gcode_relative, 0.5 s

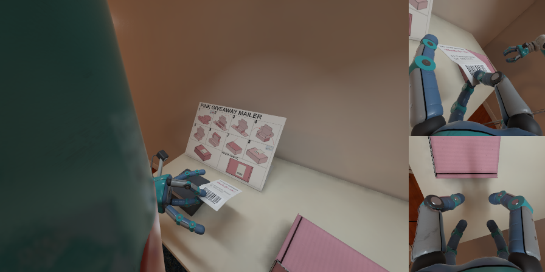R 455 -180 175, 16 21 -96, 85 -53 3, 53, tips 0 -33 123, 33 0 123, 0 33 123, -33 0 123. L 230 236 177, 85 -52 -11, 9 -6 99, 0, tips 0 4 123, 75 0 122, 0 -5 122, -76 0 122. Base. Head 60 30. Camera 132 42 459, 43 76 -48, 86 -51 -2

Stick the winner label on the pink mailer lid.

T1 G91 G1 X0.0 Y0.0 Z0.0 A0.0 B0.0 C0.0 S53.3
T2 G91 G1 X57.1 Y-100.3 Z-2.4 A-0.2 B0.8 C-2.8 S0.0
